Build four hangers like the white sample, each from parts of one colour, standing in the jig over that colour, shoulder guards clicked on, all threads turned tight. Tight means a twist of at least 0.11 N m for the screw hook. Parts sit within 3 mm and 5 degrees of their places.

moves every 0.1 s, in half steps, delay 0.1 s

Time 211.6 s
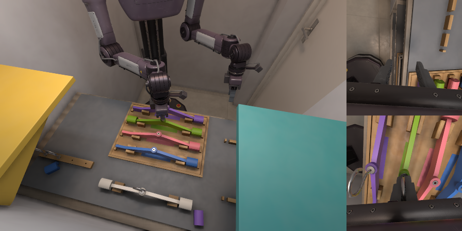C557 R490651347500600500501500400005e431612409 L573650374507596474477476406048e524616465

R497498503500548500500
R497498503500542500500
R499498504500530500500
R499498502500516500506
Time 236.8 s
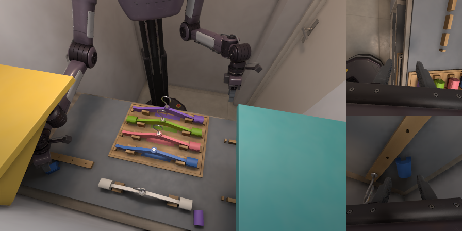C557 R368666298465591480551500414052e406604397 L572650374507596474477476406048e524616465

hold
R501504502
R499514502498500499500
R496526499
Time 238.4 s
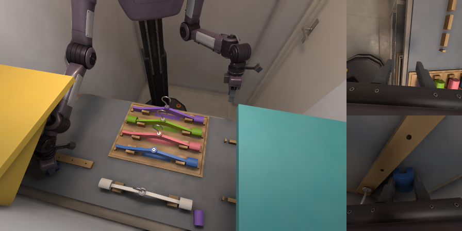C557 R366678297465591479551500414035e408601392 L572650374507596474477476406048e524616465

R507472504500502500500
R521466508500506500500
R540466512500512500500
R569472520502520501500
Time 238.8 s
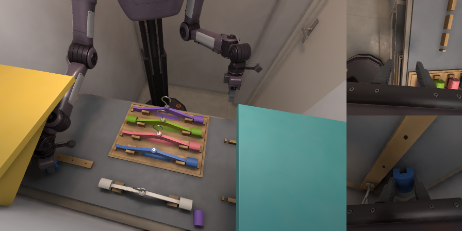C557 R369673298464591480548500412035e408603394 L572650374507596474477476406048e524616465

R594478527504528501500
R608480531502532501500
R615478534500534500500e516502494
R618480539502534501500
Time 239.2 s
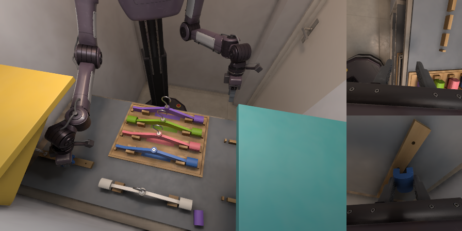C557 R390668303461592489528501404035e412605396 L572650374507596474477476406048e524616465

R616480538501534498500
R618484539501534498500
R616488538500534500500
R610488538499532502500
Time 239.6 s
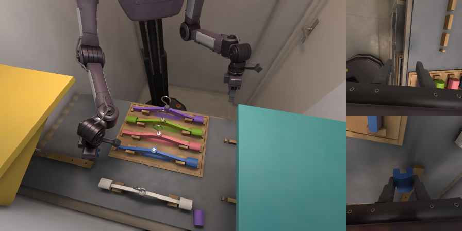C557 R417664311460592500503501400035e416604393 L572650374507596473477476406048e524616465

R600488537500528500500
R580492534498524499500
R559500526498520501500
R535510516499512502500
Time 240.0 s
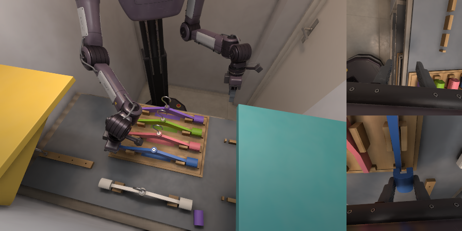C557 R438663319460591507481499402035e424601388 L573650374507596473477476406048e524616465

R516516509
R507512504
hold
hold
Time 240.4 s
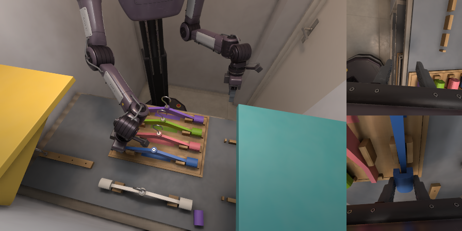C557 R441666320460591508479500402035e427601388 L573650374507596474477476406048e524616465

hold
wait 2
R495498503
hold
hold
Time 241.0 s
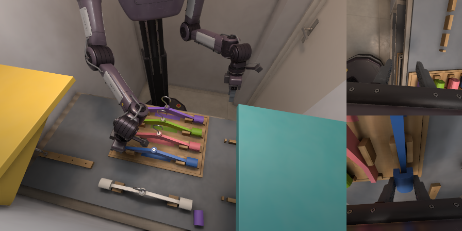C557 R440666320460591508479500402035e427601389 L573650374507596474477476406048e524616465

R499496502
hold
R499498502
R499502502501502498500
R501506502
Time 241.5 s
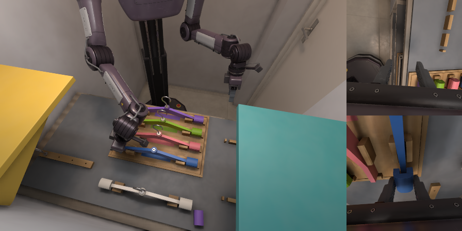C557 R440666320460591508479500402035e427601389 L572650374507596473477476406048e524616465

R499510502
R499512504
R499514504
R499514502
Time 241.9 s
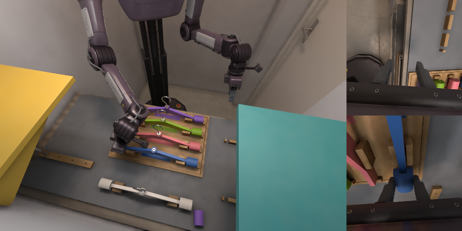C557 R440669320461592509478500402035e429602389 L572650374507596474477476406048e524616465

R499510502
R499508504
hold
hold
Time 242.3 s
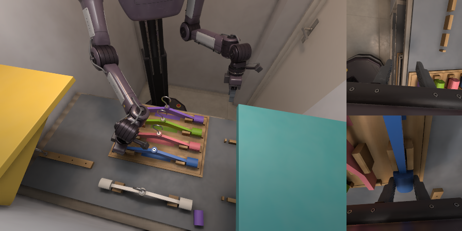C557 R440671320460591509478500402035e431602390 L573650374507596473477476406048e524616465

hold
R497512503
R495522503
R493528504
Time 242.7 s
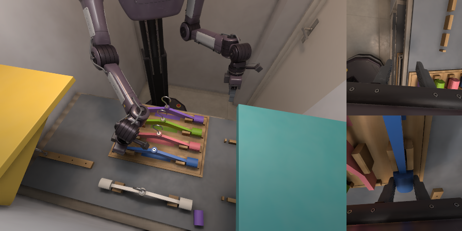C557 R440671320460591509478500402035e432602390 L573650375507596473477475406048e524616465

R493534504
R493534504
R493532504
R495516503
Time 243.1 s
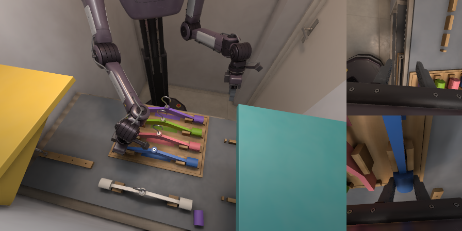C557 R440671320460591508478499402035e434601389 L573650375507596473477475406048e525616465

R497502503
R499500504501500498500
hold
R499498504
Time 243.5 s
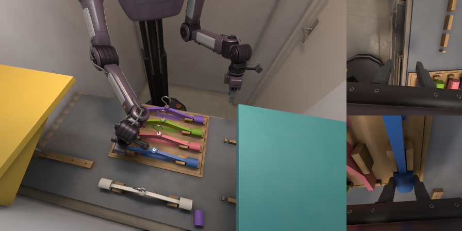C557 R440671320460591509478500402035e432602389 L573650374507596474477476406048e525616465

hold
R499500504501500498513
hold
hold
hold
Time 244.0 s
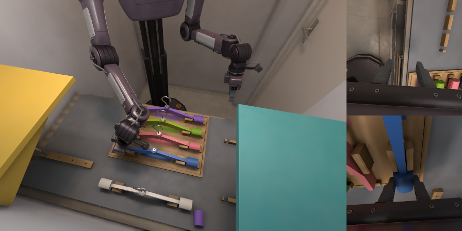C557 R440671320460591509478500402035e432602390 L573650374507596473477476406048e524616465

hold
R499496502
R499494502
R502482501
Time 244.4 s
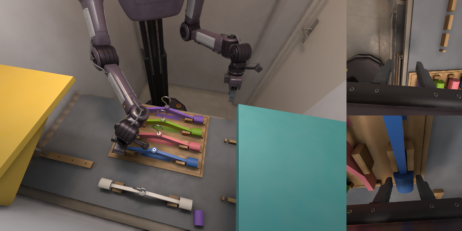C557 R440672320461591509478501402048e432602390 L573650374507596473477476406048e524616465

R502470501
R492466498499500498500
R476468495
R448478491500502494500
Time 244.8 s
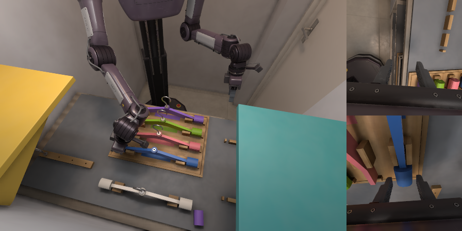C557 R440667319461592509478500402048e428601389 L573650374507596474477476406048e524616465

R421488485499502489500
R399496483499500489500
R384500483497500489476
R379502486497500489500
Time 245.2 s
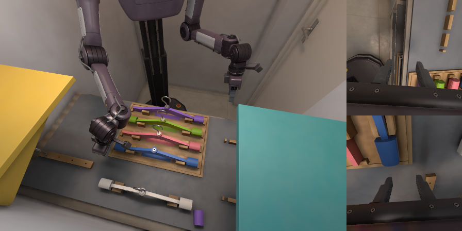C557 R424664316467594509478501403048e420602390 L572650374507596474477476406048e524616465

R377504487498500491500
R379506488498500493500
R380508490496500493500
R384510491495500490500
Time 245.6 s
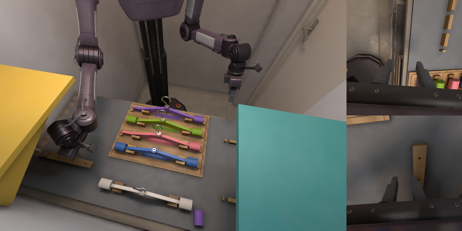C557 R393665312476597507478501403024e414603392 L572650374507596474477476406048e524616465

R391510495496500491500
R409508498496500493500
R427506502
R449506504498500499500
